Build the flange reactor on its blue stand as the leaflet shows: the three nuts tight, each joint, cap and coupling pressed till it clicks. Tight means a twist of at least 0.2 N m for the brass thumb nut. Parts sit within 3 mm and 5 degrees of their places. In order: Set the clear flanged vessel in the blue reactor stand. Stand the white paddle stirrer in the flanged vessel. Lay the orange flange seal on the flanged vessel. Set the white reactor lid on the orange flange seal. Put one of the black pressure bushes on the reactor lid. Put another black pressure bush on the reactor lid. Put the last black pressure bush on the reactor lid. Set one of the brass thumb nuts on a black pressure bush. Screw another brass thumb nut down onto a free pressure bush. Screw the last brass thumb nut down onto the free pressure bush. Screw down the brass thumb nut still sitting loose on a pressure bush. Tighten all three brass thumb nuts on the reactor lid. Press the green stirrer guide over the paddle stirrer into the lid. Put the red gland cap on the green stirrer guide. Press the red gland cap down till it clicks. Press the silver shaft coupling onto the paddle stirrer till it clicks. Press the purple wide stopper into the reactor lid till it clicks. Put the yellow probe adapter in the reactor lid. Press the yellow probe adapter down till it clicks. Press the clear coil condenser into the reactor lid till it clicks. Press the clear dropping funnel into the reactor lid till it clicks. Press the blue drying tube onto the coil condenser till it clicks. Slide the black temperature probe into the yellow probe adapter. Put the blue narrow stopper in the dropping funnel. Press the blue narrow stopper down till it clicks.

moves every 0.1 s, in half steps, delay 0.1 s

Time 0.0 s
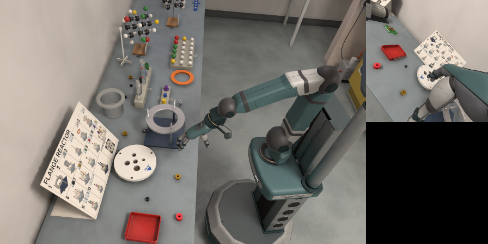C549 R525740429500600499401500489096t515488623i521606624m504606625e637659447

hold
R500496500
R500488500e500488500
R500476500e500474500
R500462500e500462500
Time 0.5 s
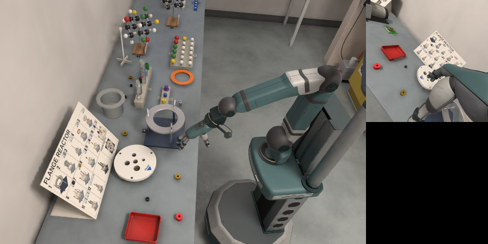C549 R525738429500600499401500489096t515488623i521606624m504606625e637657447

R500454500e502458499
R500446500e503456501
R500448500e503456501
R500454500e500456500
